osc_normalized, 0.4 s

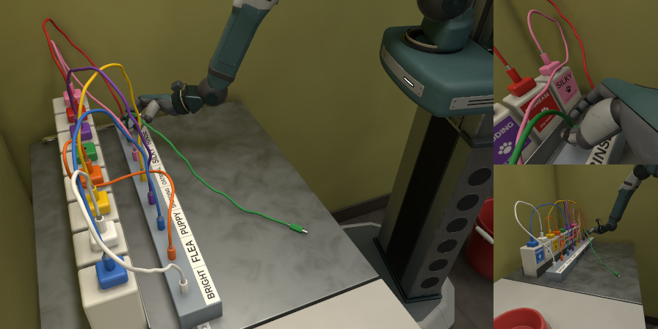R 781 -87 96, 76 45 -47, 51 -86 0, 11, tips 15 28 124, 15 65 126, 6 43 74. Base. Camera 636 862 726, -13 -76 -64, -99 16 1

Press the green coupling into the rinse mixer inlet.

[0.017, 0.005, -0.011, 0.004, 0.000, 0.004, 0.96, 0.002, 0.039, 0.000, 0.001, -0.053, -0.001, 0.000, 0.000, 0.000, 0.000, 0.000, 0.000]
